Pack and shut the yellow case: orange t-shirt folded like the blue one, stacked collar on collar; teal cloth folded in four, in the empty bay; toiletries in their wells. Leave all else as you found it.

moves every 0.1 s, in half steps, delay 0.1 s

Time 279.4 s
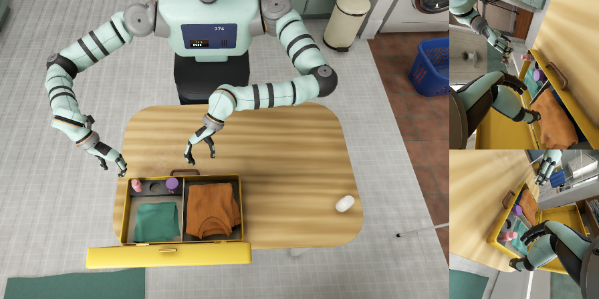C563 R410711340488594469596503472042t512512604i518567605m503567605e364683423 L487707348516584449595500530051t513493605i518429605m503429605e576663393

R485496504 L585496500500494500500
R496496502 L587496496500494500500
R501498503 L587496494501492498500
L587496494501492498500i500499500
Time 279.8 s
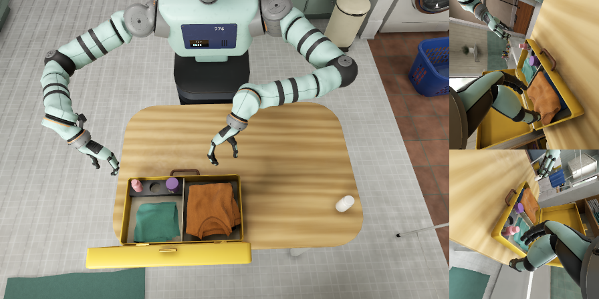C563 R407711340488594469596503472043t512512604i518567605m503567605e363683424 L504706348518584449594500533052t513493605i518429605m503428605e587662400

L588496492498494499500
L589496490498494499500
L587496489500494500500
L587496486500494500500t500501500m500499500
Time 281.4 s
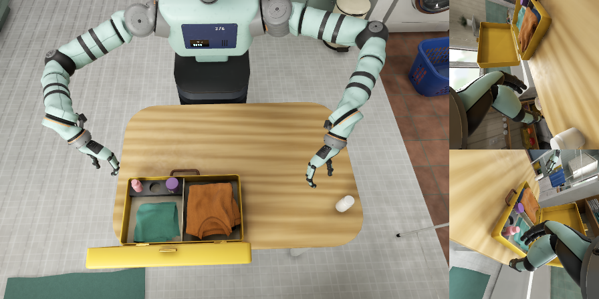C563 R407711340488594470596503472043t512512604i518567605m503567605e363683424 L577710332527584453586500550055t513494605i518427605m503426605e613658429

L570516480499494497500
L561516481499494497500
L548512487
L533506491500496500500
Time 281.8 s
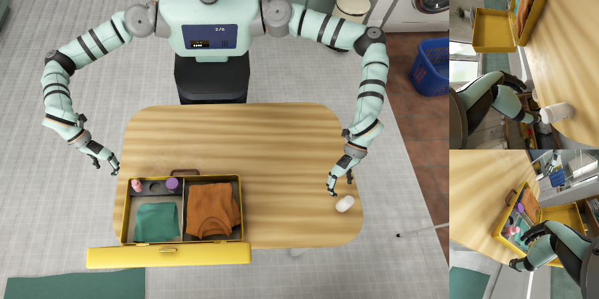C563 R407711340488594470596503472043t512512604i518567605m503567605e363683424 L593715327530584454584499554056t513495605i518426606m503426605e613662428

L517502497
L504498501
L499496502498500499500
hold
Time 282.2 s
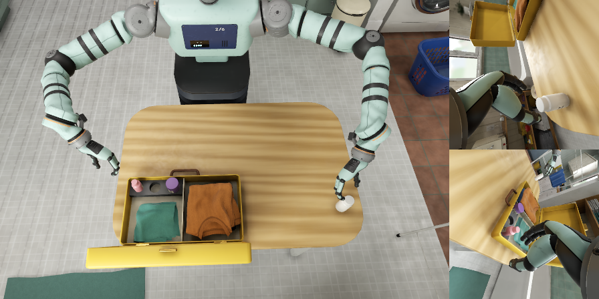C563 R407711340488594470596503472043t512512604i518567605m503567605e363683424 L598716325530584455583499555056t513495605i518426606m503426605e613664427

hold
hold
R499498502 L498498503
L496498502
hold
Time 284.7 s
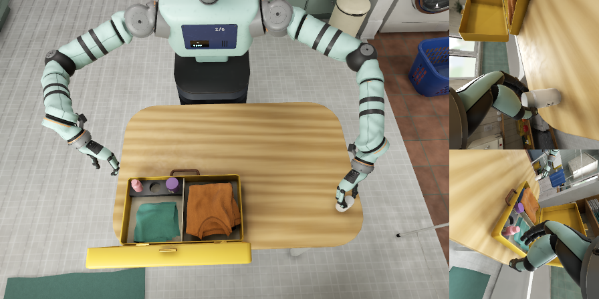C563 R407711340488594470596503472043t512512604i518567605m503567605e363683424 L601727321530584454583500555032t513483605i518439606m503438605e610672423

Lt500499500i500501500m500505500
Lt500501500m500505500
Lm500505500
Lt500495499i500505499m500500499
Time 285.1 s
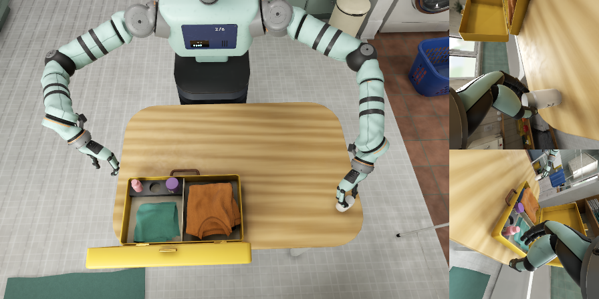C563 R407711340488594470596503472043t512512604i518567605m503567605e363683424 L601727321530584454583500555029t513483605i518441606m503443605e610672423

Lt501488498i500508498m500501499
Lt501484497i500510498m500502499
Lm500504499
Lt501488497
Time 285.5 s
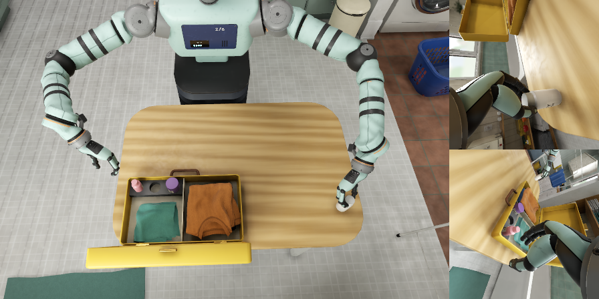C563 R407711340488594470596503472043t512512604i518567605m503567605e363683424 L601727321530584454583500555026t513481605i518442605m503443605e610672423

Lt501490498i499508498m500503499
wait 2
L499484504
L499468504
R498496503 L499456502
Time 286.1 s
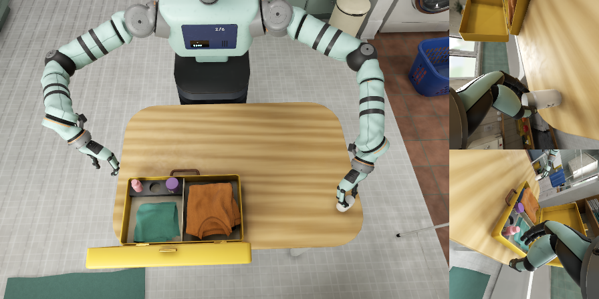C563 R407711340488594470596503472043t512512604i518567605m503567605e363683424 L601726321530584454583500555026t513481605i518443606m503443605e610672423

L494450501e498474496
L483452508
L468454512
L447460517
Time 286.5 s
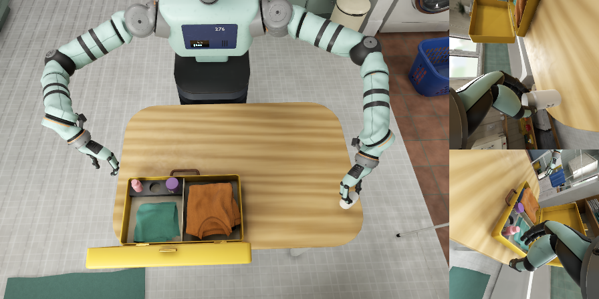C563 R407711340488594470596503472043t512512604i518567605m503567605e363683424 L600716321530584454583500555026t513481605i518443606m503443605e611666424

L430466520t501489498
L428474521
L429482522t501488497i500509498m501503499
L433486520500502500500t501486497m501504499
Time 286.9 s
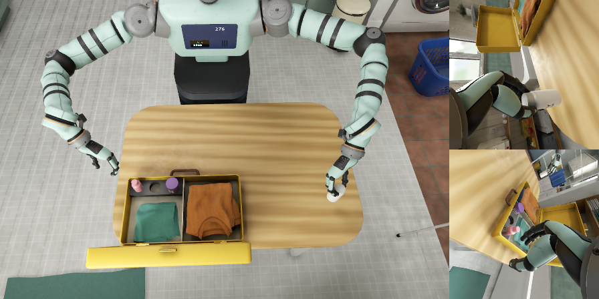C563 R406711340488594470596503472043t512512604i518567605m503567605e363683424 L586710325530584454583500555026t513481605i518443606m503443605e612660426

L437490518500504500500i499510497
L436492517499504502500t501488498i499509498
L436492517t501490498i499507498m500503499e488490482
L434492516499502502500i500508498e488494482
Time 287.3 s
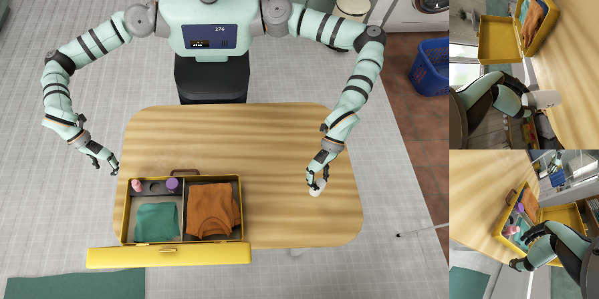C563 R406711340488594470596503472043t512512604i518567605m503567605e363683424 L571708328529583453584500554026t513481605i518443606m504443605e611658425

L432492514499504502500t501488497
L434494516t501490498i499507498
L432494514499504502500i499507498
L433492513
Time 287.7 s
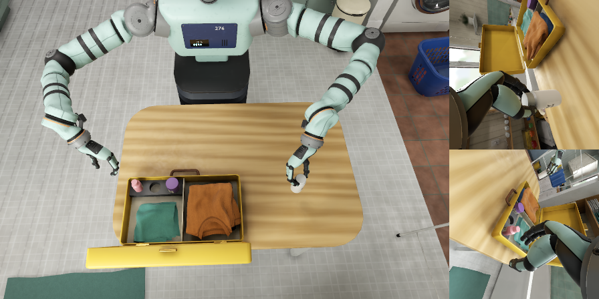C563 R406711340488594470596503472043t512512604i518567605m503567605e363683424 L556707331528583452585501552026t513481605i518443606m504443605e608657421

L433492513497502501500
L432494512
L432496512500504500500
L432496512499504502500
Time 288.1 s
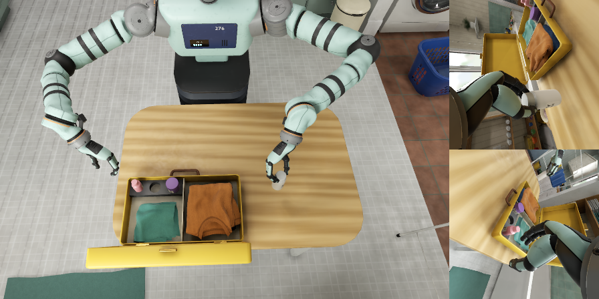C563 R406711340488594470596503472043t512512604i518567605m503567605e363682424 L539706334527583451586502551026t513481605i518442605m504443605e602659413

L432494512497502501500
L433494510497502501500
L433496510e460502463
L433496510499504502500
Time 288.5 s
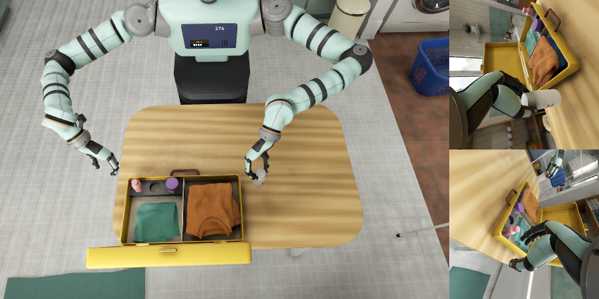C563 R406711340488594470596503472043t512512604i518567605m503567605e363682424 L526706335526582449587503549026t513481605i518442605m504443605e597661407

L433496510
L436496509
L435496507
L433498506
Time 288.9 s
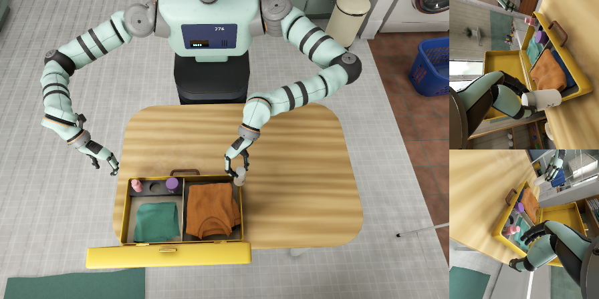C563 R406711340488594470596503472043t512512604i518567605m503567605e363683424 L510706337524582449588504548026t513481605i518442605m504443605e587661399

L433498506
L435496504
L436496502
L434496501
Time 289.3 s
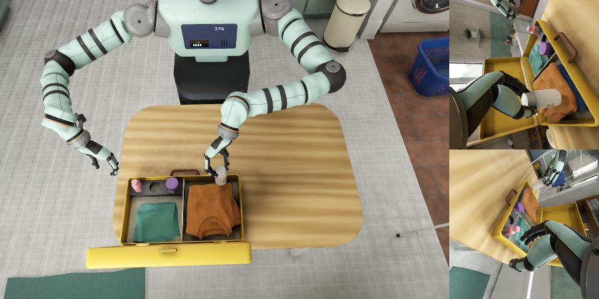C563 R406711340488594470596503472043t512512604i518567605m503567605e363683424 L495706337525582449588503548026t513481605i518442605m504443605e575662393

L434498501t501488497i500509498
L434498501t502486497m500504499
L435496499i499510497m500504498
L435496499
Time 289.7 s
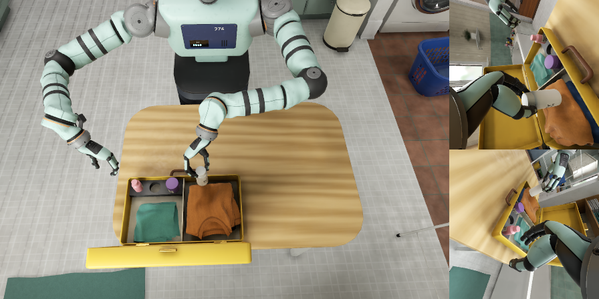C563 R406711340488594470596503472043t512512604i518567605m503567605e363683424 L480706337525582449588503548026t513481605i518443605m504443605e561664388

L434496501e432498493
L434498501
L434498501497502501500
L433498503
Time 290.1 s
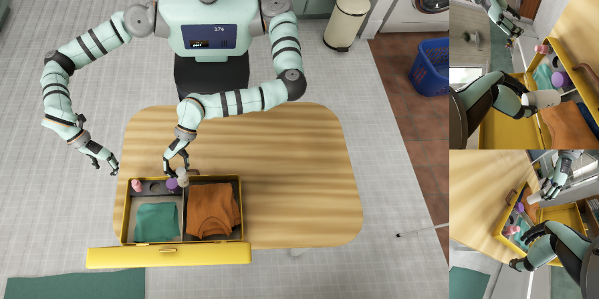C563 R406711340488594470596503472043t512512604i518567605m503567605e363683424 L464706336525582449588503548026t514481605i517443605m503443605e546663387

L430500503
L431504502
L437508503
L453514502t500486496m500503499
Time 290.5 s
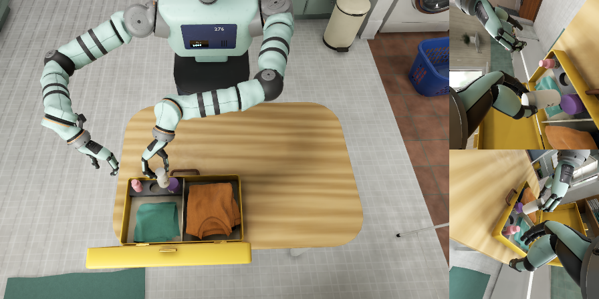C563 R406711340488594470596503472043t512512604i518567605m503567605e363683424 L449707336525582449588503547026t514481605i517443605m503444605e530665388

L469522503
L483526503
L492524502t500488497i500508498
L499514502t500490499i500507499m500502500
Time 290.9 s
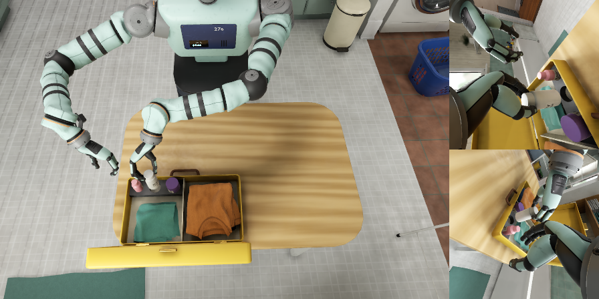C563 R406711340488594470596503472043t512512604i518567605m503567605e363683424 L440713336525582448588503547026t513481604i517443605m503443605e521669391

hold
Lt501490498
hold
hold
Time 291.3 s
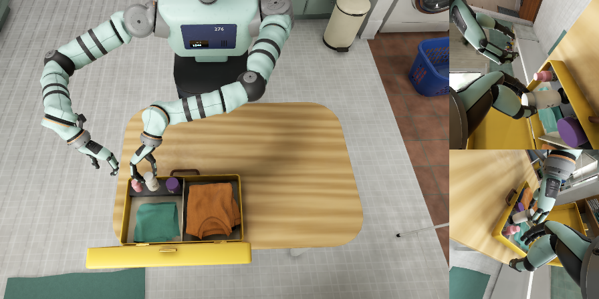C563 R406711340488594470596503472043t512512604i518567605m503567605e363683424 L440715336524582448588504547026t512481605i518442606m503443605e520670391

hold
hold
L505496503
hold
hold
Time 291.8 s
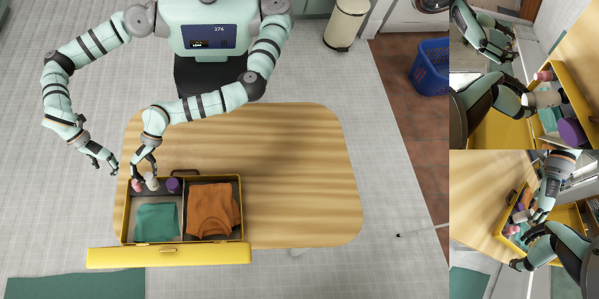C563 R406711340488594470596503472043t512512604i518567605m503567605e363683424 L440715336524582448588504547026t513481604i518442606m503443605e520670391

hold
L503498502502498501500
L503502502
L502508504502500501500
L502510504504500501500
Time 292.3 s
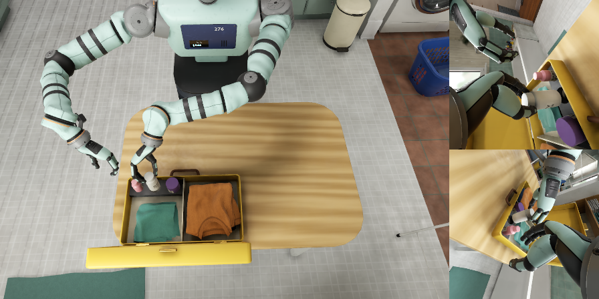C563 R406711340488594470596503472043t512512604i518567605m503567605e363683424 L440715336524582449588504548026t513481604i518442606m503443605e520670391

L503510502506500502500
L503510502505500503500
L503508502
L503504502502500501500
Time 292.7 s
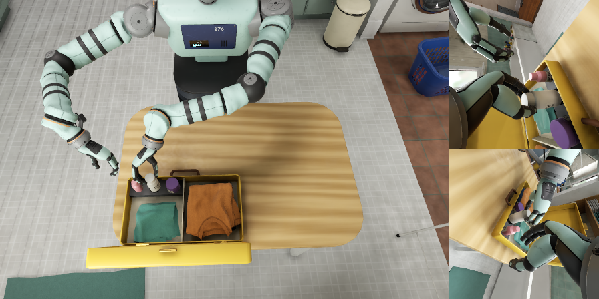C563 R406711340488594470596503472043t512512604i518567605m503567605e363683424 L440719336523585452588503548026t513481604i518442606m503443605e520672391

L502500504
L502498504
hold
hold
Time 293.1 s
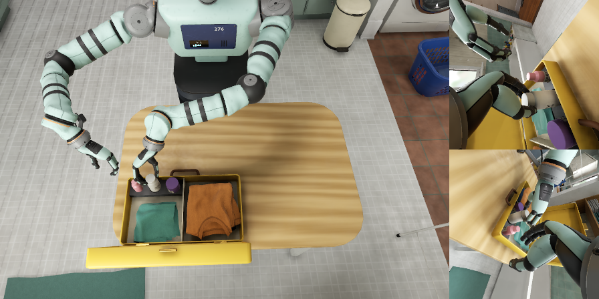C563 R406711340488594470596503472043t512512604i518567605m503567605e363683424 L440720336523585453588503548026t513481604i518442606m503443605e520673391

L502496504
L499498504
L499500504
L502500504e493496503
L503500502
L503500502
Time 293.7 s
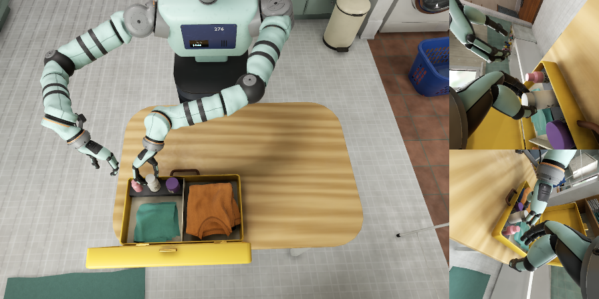C563 R406711340488594470596503472043t512512604i518567605m503567605e363683424 L440721336523585453588503548026t513481604i518442606m503443605e520673392

L502504504
L502502504
L503502502
L503502502
